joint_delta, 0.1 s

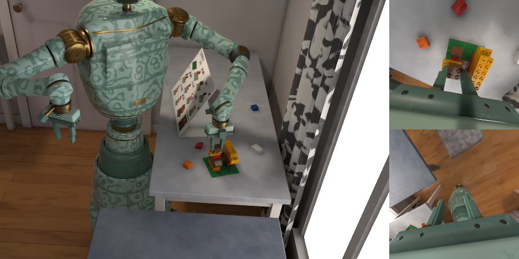R joints -10 77 23 133 133 -131 -41, 303 -399 310, 0 0 -100, -81 -59 0, 45. L joints 75 38 -97 94 98 -87 66, 458 189 118, -1 0 -100, 33 94 0, 31. Torso joints 375. Base. Camera 1481 -812 1265, -61 52 -60, 60 79 7

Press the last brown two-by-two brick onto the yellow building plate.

R499499500500500500500500 L497500500499497503499490 B500500500
